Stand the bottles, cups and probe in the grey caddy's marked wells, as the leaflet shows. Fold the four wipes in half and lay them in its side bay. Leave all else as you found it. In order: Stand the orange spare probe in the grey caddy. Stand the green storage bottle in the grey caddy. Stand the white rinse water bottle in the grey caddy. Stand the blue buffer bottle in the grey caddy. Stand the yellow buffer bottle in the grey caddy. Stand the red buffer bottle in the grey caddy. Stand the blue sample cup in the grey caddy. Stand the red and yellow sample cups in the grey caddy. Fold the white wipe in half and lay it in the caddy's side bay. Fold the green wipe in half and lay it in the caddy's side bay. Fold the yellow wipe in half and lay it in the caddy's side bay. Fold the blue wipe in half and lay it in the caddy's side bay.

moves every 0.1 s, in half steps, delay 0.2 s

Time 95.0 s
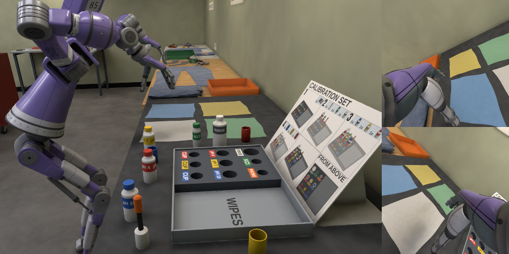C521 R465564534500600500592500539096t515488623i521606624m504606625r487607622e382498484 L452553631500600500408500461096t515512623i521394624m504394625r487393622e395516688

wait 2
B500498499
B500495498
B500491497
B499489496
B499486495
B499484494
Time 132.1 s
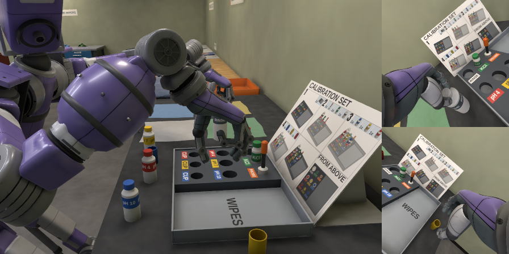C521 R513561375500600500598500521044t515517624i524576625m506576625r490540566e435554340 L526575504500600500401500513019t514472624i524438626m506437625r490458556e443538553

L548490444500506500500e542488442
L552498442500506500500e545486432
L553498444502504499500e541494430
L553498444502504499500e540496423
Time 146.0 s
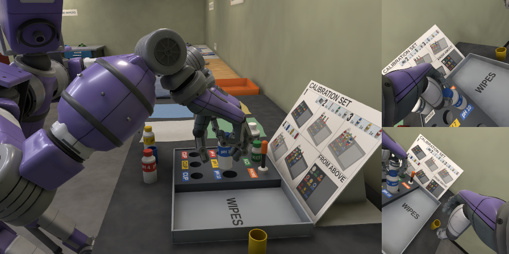C521 R513561375500600500598500521044t515517624i524576625m506576625r490540566e435554340 L524578440500600500403500523020t515472624i524437625m507438625r490458556e463536512

L504520502
L500512500
L499504498
hold
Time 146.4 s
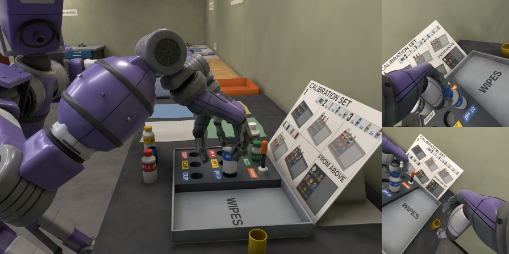C521 R513561375500600500598500521044t515517624i524576625m506576625r490540566e435554340 L527582442500600500402500522020t515472624i524437625m507438625r490458556e463539512

hold
L500500500
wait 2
L503502500500500503500
L503508500501500504500
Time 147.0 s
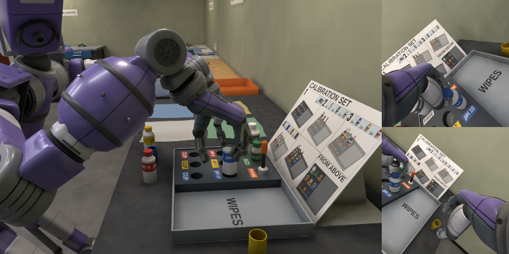C521 R513561375500600500598500521044t515517624i524576625m506576625r490540566e435554340 L527583441501600500402501522020t515472624i524437625m507438625r490458556e463539512

L502510499
L502510499
L503508500
L501510502
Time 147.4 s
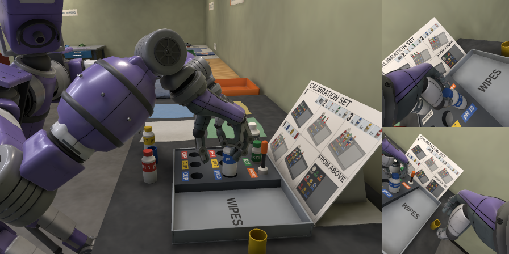C521 R513561375500600500598500521044t515517624i524576625m506576625r490540566e435554340 L527584441499600500402499522020t515472624i524437625m507438625r490458556e464540511

L500512500
L500514500
L500516500
L500518500
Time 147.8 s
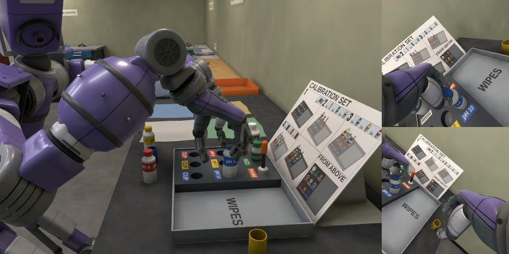C521 R513561375500600500598500521044t515517624i524576625m506576625r490540566e435554340 L527587441499600500402499522020t515472624i524437625m507438625r490458556e464541511

L498520501
L500518500
L500512500
L500506500
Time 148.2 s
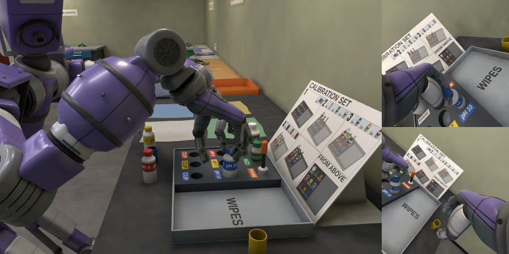C521 R513561375500600500598500521044t515517624i524576625m506576625r490540566e435554340 L527590441499600500402499522020t515472624i524437625m507438625r490458556e464543511

hold
L500502500
hold
hold
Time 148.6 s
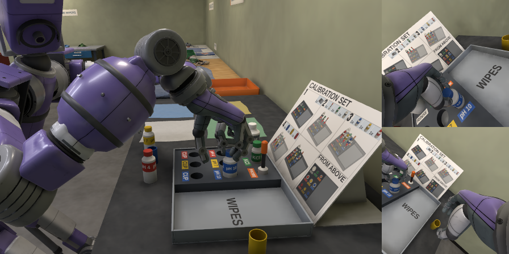C521 R513561375500600500598500521044t515517624i524576625m506576625r490540566e435554340 L527592441499600500402499522020t515472624i524437625m507438625r490458556e464544511

hold
L500502500t501490498i500504499m499505498
Lt500499500i500501500m500501500
Lt500501500i500499500m500499500
Lt500501500i499498500m501498500
Lt500502500i500498500m500498500
L500502500t500502500i500497500m500497500
Lt500508500i500492500m500489500r500501504
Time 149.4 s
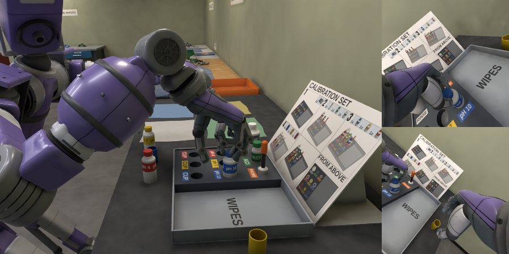C521 R513561375500600500598500521044t515517624i524576625m506576625r490540566e435554340 L527592441499600500402499522023t515475625i524436625m506437625r490458556e464544511

Lt500508500i500490500m500488500r500501505
Li500492500r500501505
Lt500502500r500501505
Lr500501505
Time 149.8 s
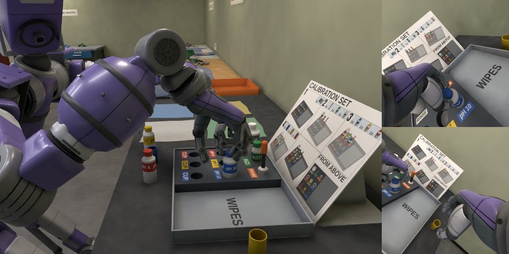C521 R513561375500600500598500521044t515517624i524576625m506576625r490540566e435554340 L527593441499600500402499522039t515481625i524428625m507427626r490459559e464544511

Li500499500
hold
hold
L500492500
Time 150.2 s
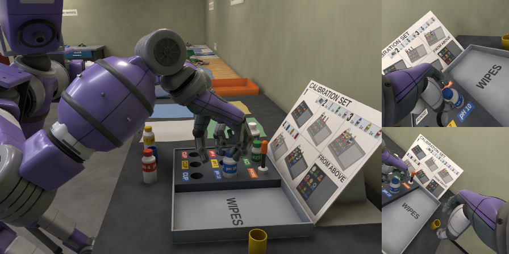C521 R513561375500600500598500521044t515517624i524576625m506576625r490540566e435554340 L527593441499600500402499522045t515483625i524424625m507423626r490460566e464544511

L500480500
L500464500e500474500
L498452501
L492450509500502500500
L480458517501504502500
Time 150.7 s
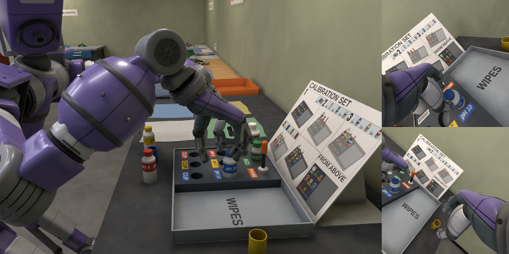C521 R513561375500600500598500521044t515517624i524576625m506576625r490540566e435554340 L527590441499600500402499522045t515483625i524423625m507423626r490460566e464542511

L465474531500512500500
L452488543500520500500
L437498556500526500500
L423500567500530500500
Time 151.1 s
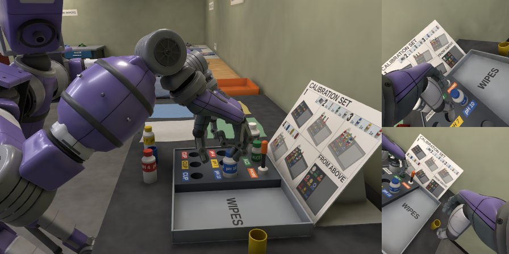C521 R513561375500600500598500521044t515517624i524576625m506576625r490540566e435554340 L524581444499600500403499524045t515483625i524423625m507423626r490460566e462538517

L413500574498534501500e449502610
L408502578500536503500
L408502580501536502500
L408502580501534502500
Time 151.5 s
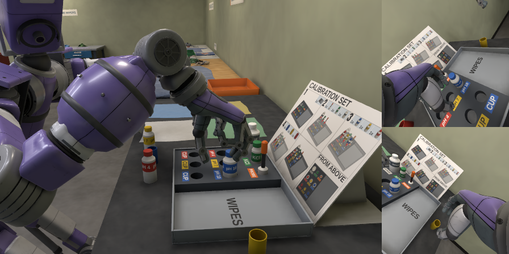C521 R513561375500600500598500521044t515517624i524576625m506576625r490540566e435554340 L509580457500600500410500545045t515483625i524423625m507423626r490460566e455539537

L406500582500534503500
L405500580500536503500
L407502579500536503500
L410502576500534503500
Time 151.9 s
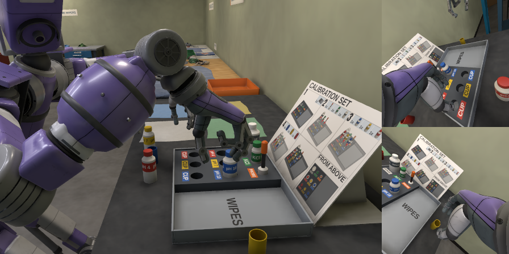C521 R513561375500600500598500521044t515517624i524576625m506576625r490540566e435554340 L492580471500600501422500562045t515483625i524423625m507423626r490460566e439541557

L414500576500532500500
L422500570500530500500
L434502556500528503500
L449504542500524503500
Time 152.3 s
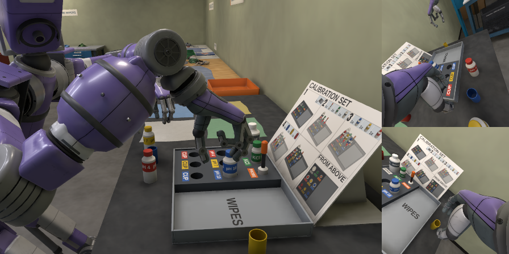C521 R513561375500600500598500521044t515517624i524576625m506576625r490540566e435554340 L471580489501600500441500581045t515483625i524423625m507423626r490460566e418542571

L465514531500516503500
L477524522
L487532512501502502500
L496536505
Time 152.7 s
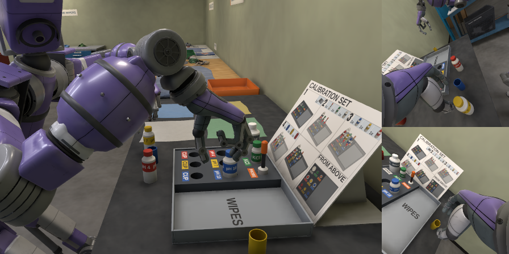C521 R513561375500600500598500521044t515517624i524576625m506576625r490540566e435554340 L461581498501600500454500589045t515483625i524423625m507423626r490460566e402542576

L500538500
L500538500
L500532500
L500520500
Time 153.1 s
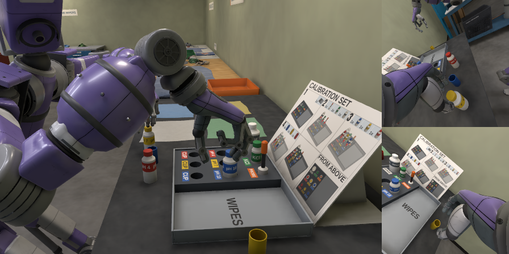C521 R513561375500600500598500521044t515517624i524576625m506576625r490540566e435554340 L458588500500600500456500590045t515483625i524423625m507423626r490460566e400543576

L500512500
L500506500
hold
hold
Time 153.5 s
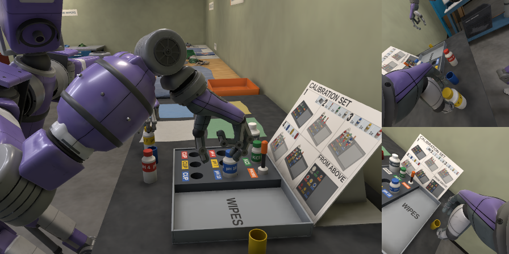C521 R513561375500600500598500521044t515517624i524576625m506576625r490540566e435554340 L458593500500600500456500590045t515483625i524423625m507423626r490460566e399544576

hold
Lt500494500i500505500m500506500
hold
Li500505500m500506500
Lt500495500i500505500m500506500
Lt500495500i500505500m500506500
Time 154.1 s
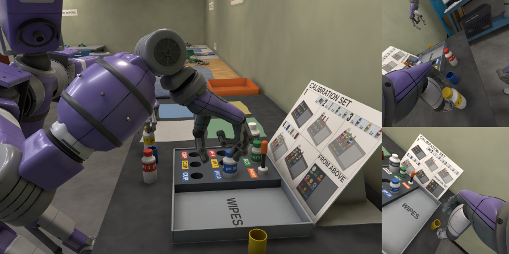C521 R513561375500600500598500521044t515517624i524576625m506576625r490540566e435554340 L458593500500600500456500590039t515480625i524426625m506426626r490460566e399544576

Lt500495500i500505500m500506500
Lt500495500i500505500m500506500
Lt500495500i500505500m500503500
Lt500500499i500506500m500500499
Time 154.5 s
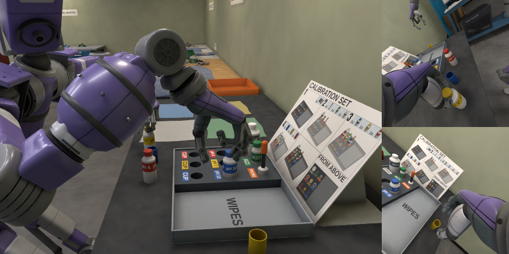C521 R513561375500600500598500521044t515517624i524576625m506576625r490540566e435554340 L458593500500600500456500590025t515474625i524433625m506434626r490460566e399544576

Lt501492498i499503499m500505498
Lt501484496i499505498m499508497r500500497
Lt501483496i499505498
Li499507498m499508497r500500497
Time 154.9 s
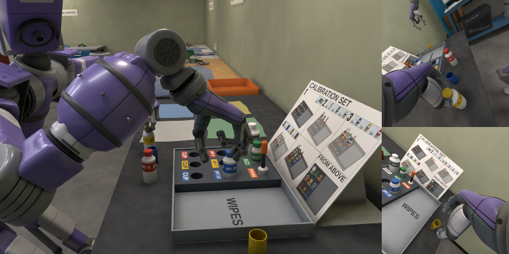C521 R513561375500600500598500521044t515517624i524576625m506576625r490540566e435554340 L458593500500600500456500590023t515474625i524436626m507435626r490460566e399544576

Lr500500497
hold
Lr500500497
hold
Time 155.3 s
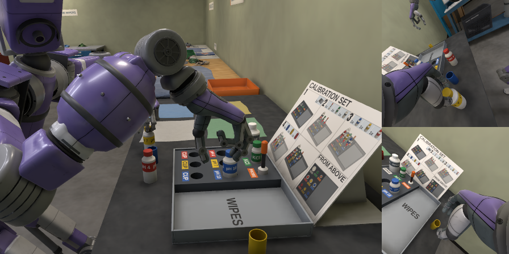C521 R513561375500600500598500521044t515517624i524576625m506576625r490540566e435554340 L458593500500600500456500590020t515471625i524436625m506436626r490460563e399544576

L500496500r500499497
L500490500
L500474500
L500458500r500499498
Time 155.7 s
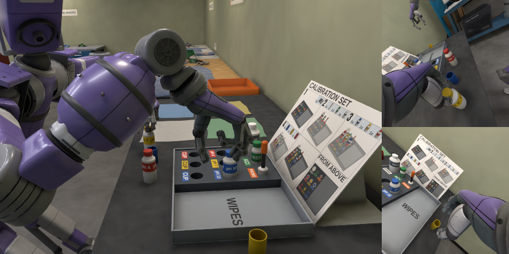C521 R513561375500600500598500521044t515517624i524576625m506576625r490540566e435554340 L458593500500600500456500590020t515471625i524436625m506436626r490459558e399544576

L502446499
L506442495t501483495i499508498m500509497r500499499
L517448490500496500500t501481494i498509497m500510496r500499499
L528460484500492500500t502479493i498510497m500511496e538488492
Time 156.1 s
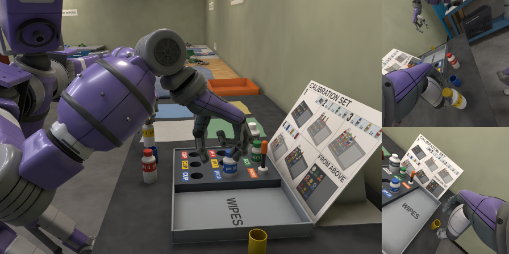C521 R513561375500600500598500521044t515517624i524576625m506576625r490540566e435554340 L459584500500600500456500590020t515471625i524436625m506436625r490458556e400543576

L539474476500484500500e549488486
L553486468500478500500e560494483
L565496460500472500500e574494473
L577498453500468500500
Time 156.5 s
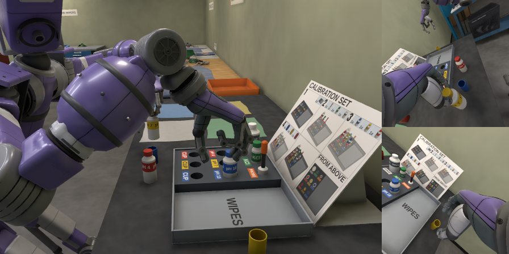C521 R513561375500600500598500521044t515517624i524576625m506576625r490540566e435554340 L465577496500600500449500586020t515471624i524436625m506437626r490457555e407541575

L584498448499466498500
L585500447499468498500
L587500446499468498500
L587500446500466497500
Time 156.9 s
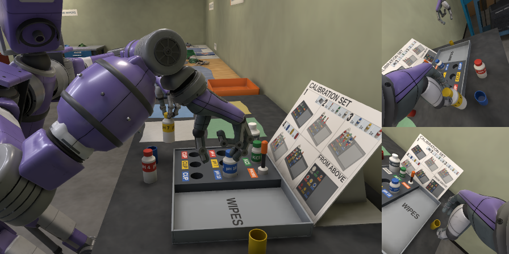C521 R513561375500600500598500521044t515517624i524576625m506576625r490540566e435554340 L481577487499600500431499573020t515471624i524436625m506437626r490457555e423540568

L588500445500466497500e576488434
L585498447500466497500
L587498446499466498500t501480494
L587498446499466498500
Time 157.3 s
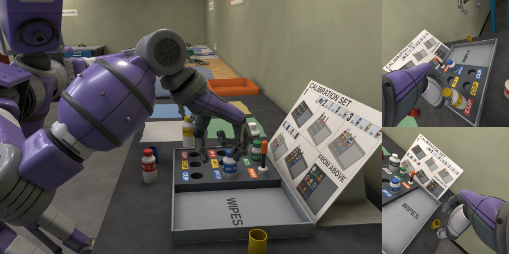C521 R513561375500600500598500521044t515517624i524576625m506576625r490540566e435554340 L499577476499600500416499555020t515471624i524436625m506437626r490457555e440539556

L580500451500470497500
L574500455500472497500
L560502463500476497500
L547506473499478498500e523492451
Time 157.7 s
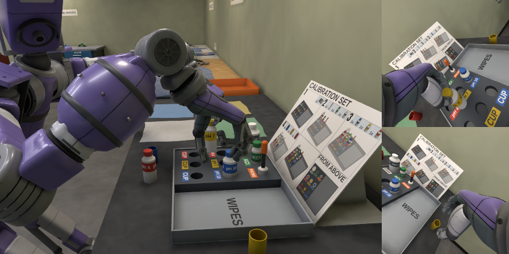C521 R513561375500600500598500521044t515517624i524576625m506576625r490540566e435554340 L516576465499600500406500535020t515471625i524436625m506437626r490457555e453538540

L531512482500484500500e515496464
L522522489
L512526493
L504524499
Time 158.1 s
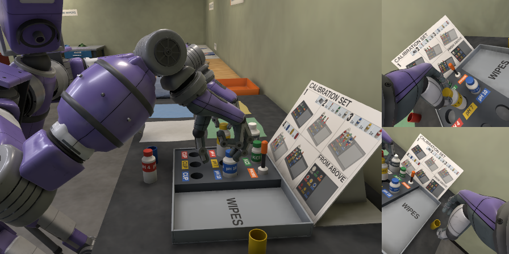C521 R513561375500600500598500521044t515517624i524576625m506576625r490540566e435554340 L524578460499600500402499522020t515471625i524436625m506437626r490457555e458537529

L500514500500500497500
L500508500
hold
hold
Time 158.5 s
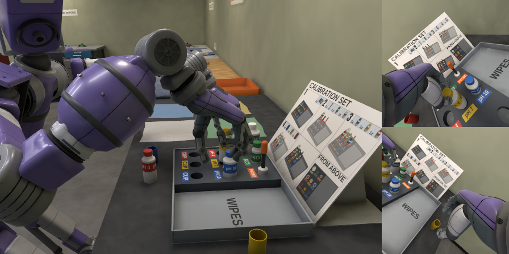C521 R513561375500600500598500521044t515517624i524576625m506576625r490540566e435554340 L526582459500600500402500522020t515471625i524436625m506437626r490457555e459539528

Lt500480494
hold
hold
L500504500
L502508499501500502500
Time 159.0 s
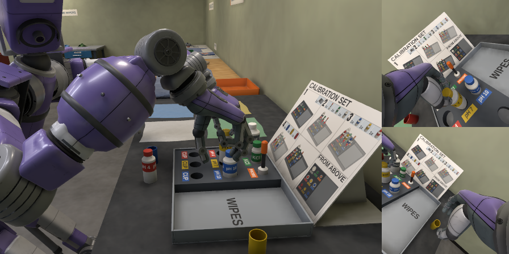C521 R513561375500600500598500521044t515517624i524576625m506576625r490540566e435554340 L526583459500600500402500522020t514471625i524436625m506437626r490457555e459539528

L503510500
L502510499
L500510500
L500510500
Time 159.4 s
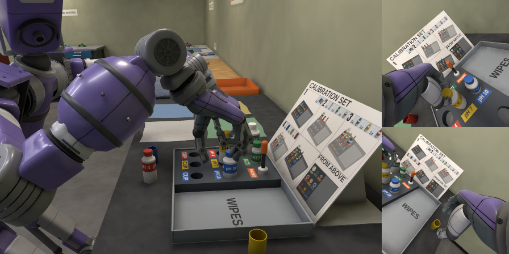C521 R513561375500600500598500521044t515517624i524576625m506576625r490540566e435554340 L526584459500600500402499522020t514471625i524436625m506437626r490457555e459540527

L500510500
L500512500
L500516500
L500518500
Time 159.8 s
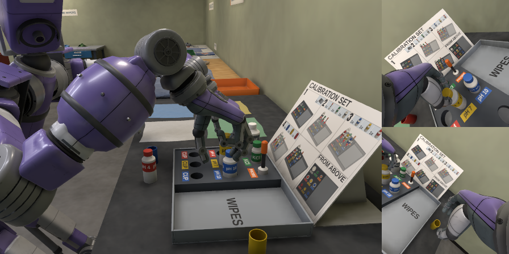C521 R513561375500600500598500521044t515517624i524576625m506576625r490540566e435554340 L526586459500600501402500522020t514471625i524436625m506437626r490457555e459541527

L500518500
L500516500
L500512500
L500508500
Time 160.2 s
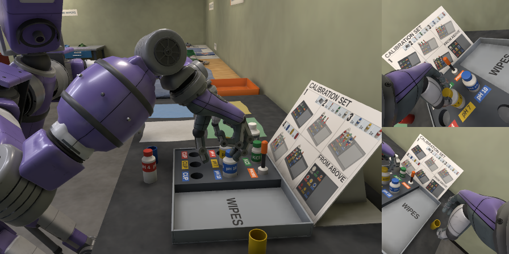C521 R513561375500600500598500521044t515517624i524576625m506576625r490540566e435554340 L526590459500600500402499522020t514471625i524436625m506437626r490457555e459543527

hold
L500502500
hold
hold
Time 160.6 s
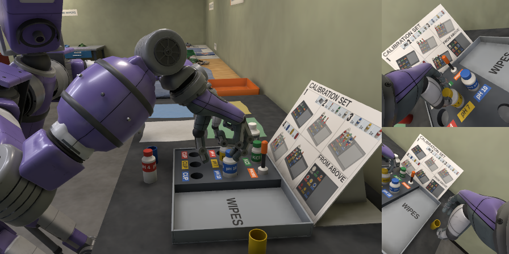C521 R513561375500600500598500521044t515517624i524576625m506576625r490540566e435554340 L526592459500600500402500522020t514471625i524436625m506437626r490457555e459544527

hold
L500502500t501490497i499505498m500506498
Lt500499500i500501500m500501500
Lt500501500i500499500m500499500
Lt500501500i500498500m500498500
Lt500501500i500497500m500498500
Lt500502500i500497500m500497500
Lt500508500i500492500m500491500r500501504
Lt500510500i500491500m500489500r500501505
Lt501507500r500501505
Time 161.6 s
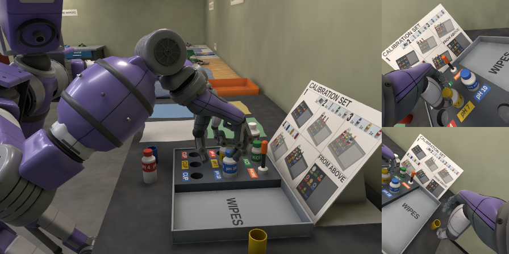C521 R513561375500600500598500521044t515517624i524576625m506576625r490540566e435554340 L526592459500600501402500522025t514474625i524433625m506434626r490457555e459544527

Lm500496499r500501506
Lr500501505
Lr500501504
hold
